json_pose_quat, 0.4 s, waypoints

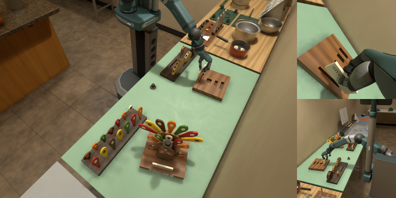R 99 753 105, 20 5 -98, -21 98 1, 2, tips 16 37 124, 21 55 126, 4 54 125. Base. Camera 975 1093 920, -44 -41 -80, -69 72 1
{"arm": {"position": [0.099, 0.753, 0.105], "rotation": [0.104, -0.105, 0.989, 0.014], "gripper": 0.002, "thumb": [0.016, 0.037, 0.124], "index": [0.021, 0.055, 0.126], "middle": [0.004, 0.054, 0.125]}, "base": [0.000, 0.000, 0.000]}

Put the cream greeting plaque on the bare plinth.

{"arm": {"rotation": [0.105, -0.104, 0.989, 0.013], "gripper": 0.000, "thumb": [0.018, 0.055, 0.118], "index": [0.020, 0.043, 0.122], "middle": [0.004, 0.048, 0.122]}, "base": [0.036, 0.001, 0.057]}
